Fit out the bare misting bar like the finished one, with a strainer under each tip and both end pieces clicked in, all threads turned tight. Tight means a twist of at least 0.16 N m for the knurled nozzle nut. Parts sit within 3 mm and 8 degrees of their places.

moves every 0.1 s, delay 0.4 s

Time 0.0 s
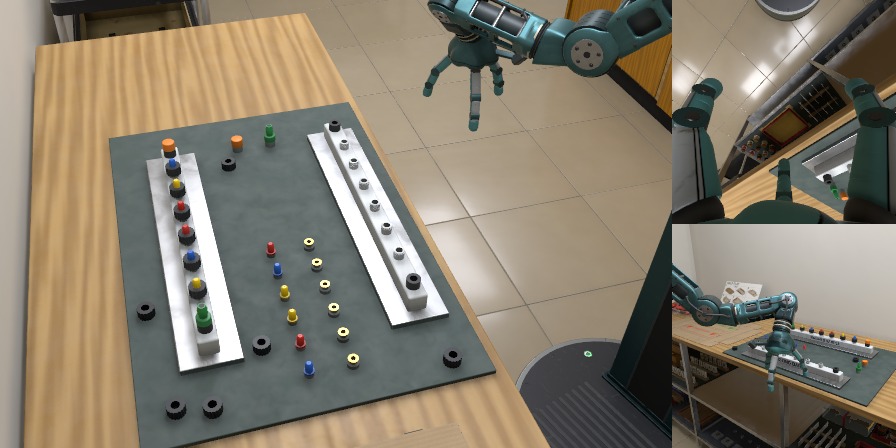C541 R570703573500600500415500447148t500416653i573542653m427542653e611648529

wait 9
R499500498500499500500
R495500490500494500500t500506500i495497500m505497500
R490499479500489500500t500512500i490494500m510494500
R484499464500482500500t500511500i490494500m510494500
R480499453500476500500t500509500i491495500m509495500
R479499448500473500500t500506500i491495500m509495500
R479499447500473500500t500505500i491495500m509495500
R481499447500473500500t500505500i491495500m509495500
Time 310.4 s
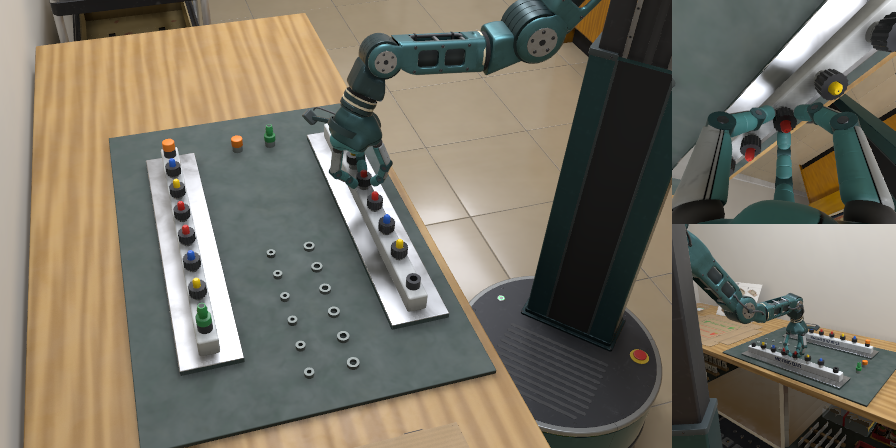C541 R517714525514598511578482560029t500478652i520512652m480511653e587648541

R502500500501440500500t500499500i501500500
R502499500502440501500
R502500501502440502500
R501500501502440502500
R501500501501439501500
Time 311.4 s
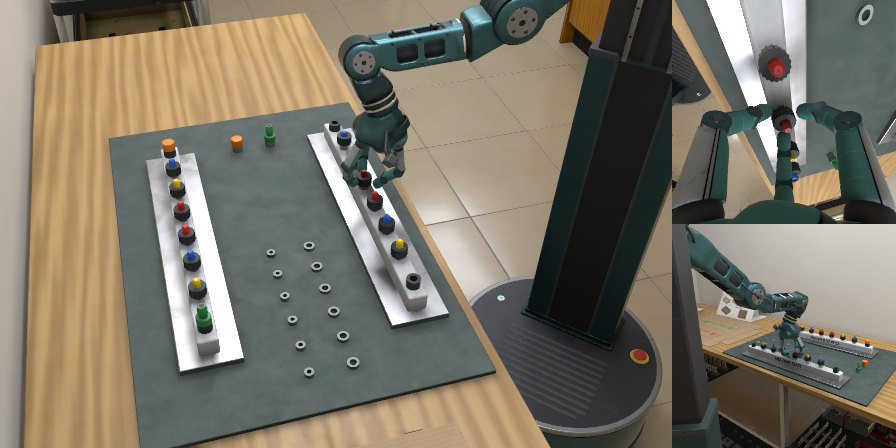C541 R518714525478597506406477527035t500474652i522513652m477513653e577638539

R499500500502439499500
R499500500503440499500
R498500499503440499500
R499501499503440500500
R499500499502440500500
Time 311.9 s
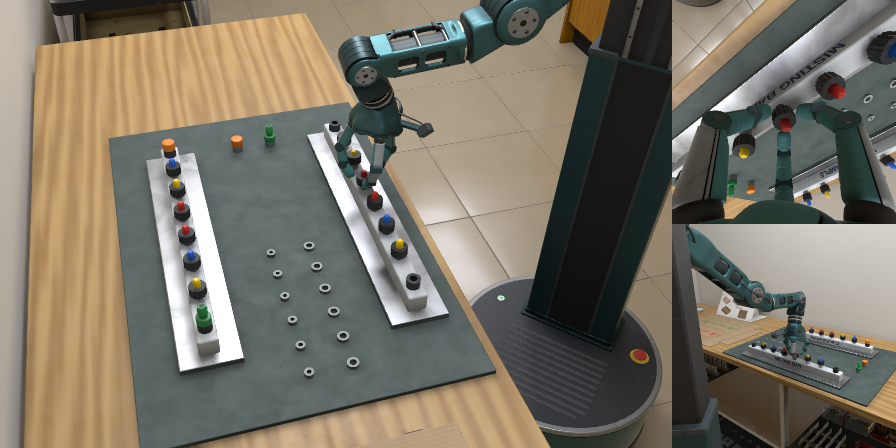C541 R517714526485597483435477428035t500474652i522513652m477513653e577638537

R499500499501440501500
R499500499500439501500
R500501499500439500500
R500501499500440500500
R500502499500444501500
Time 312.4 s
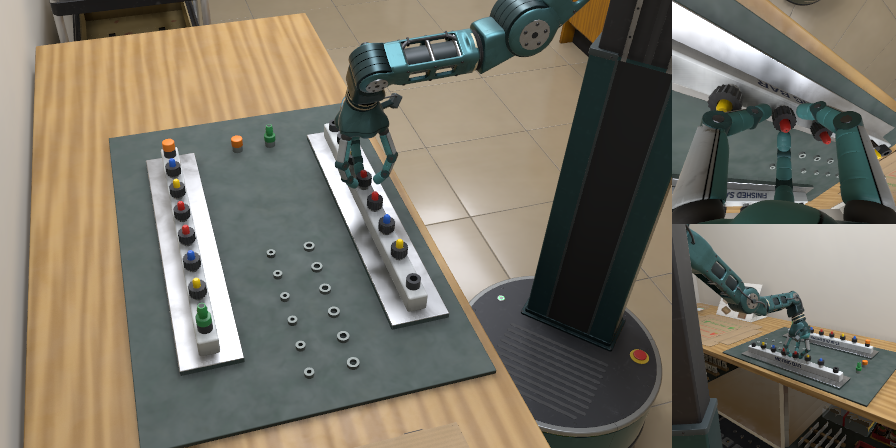C541 R517714526507598483536482408035t500474652i522513652m477513653e582643536

R499501500500465501500
R500500501500487500500
hold
hold
hold
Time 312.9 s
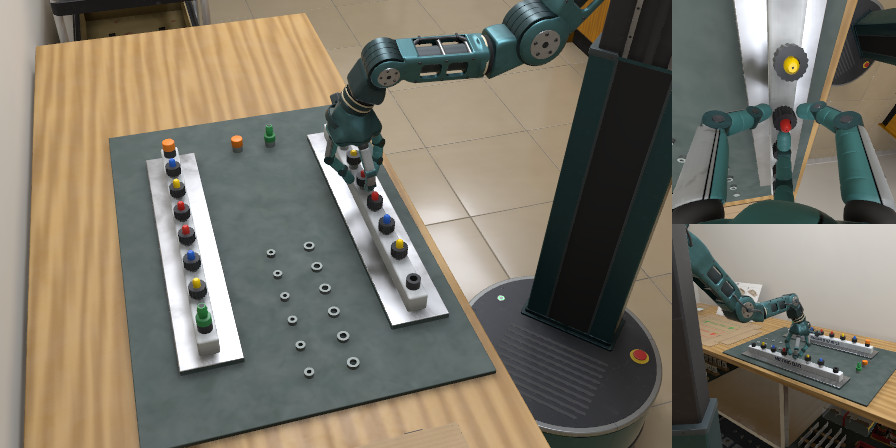C541 R517714525518598498598482490035t500474652i522513652m477513653e588648539

hold
R500500500500502500500t500504501i496498501m505497500
R500500500500503500500i496498501
R500500500500503500500t500504500i496497500m505497500
R500500500500504500500t500506500i494497500m505497500
R500500500500506500500i498499499m501500499
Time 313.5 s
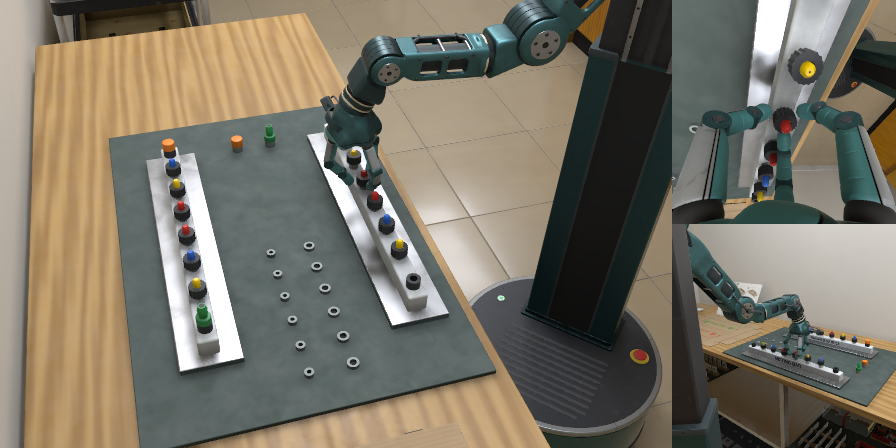C541 R517714525518598500598482501035t500474652i522513652m477513653e588649539

R500500500500511500500t500501500i497498499m503498499
R501501501500530500500t500505497i491495495m510494495
R501501501500549500500t500511494i484491492m516491492
R501500501500558500500t500515493i480489489m520489489
R501500501501559500500t500514493
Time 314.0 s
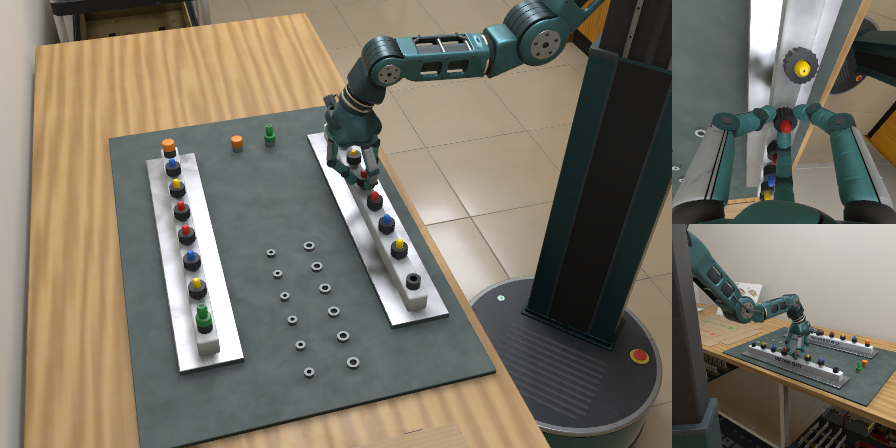C541 R517714526518598499598482492026t500480653i519511654m481511653e588649539

R502500501500560500500
R502500501500560500500i482490490
R502500500498560499500
R502500500497559500500
R502500500497559500500
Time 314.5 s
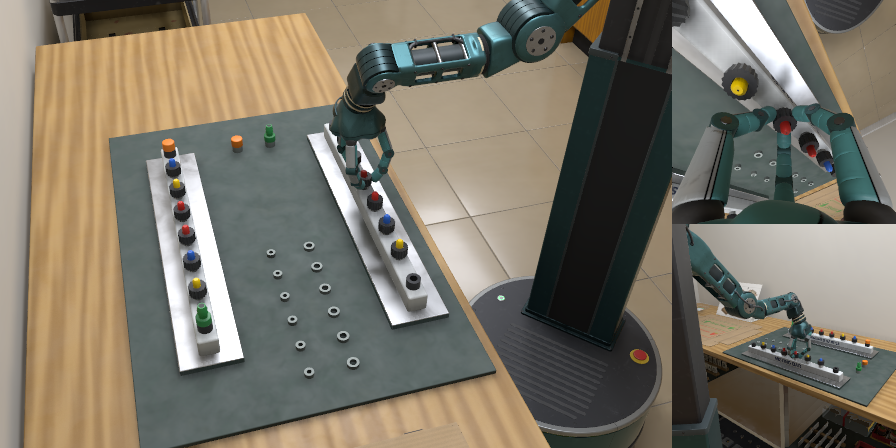C541 R517715526511598486562482424023t500481652i517510652m483510653e585645537

R502500499498559501500
R502500498499560501500
R501500498499560500500
R501500498499560500500
R500500497500559500500
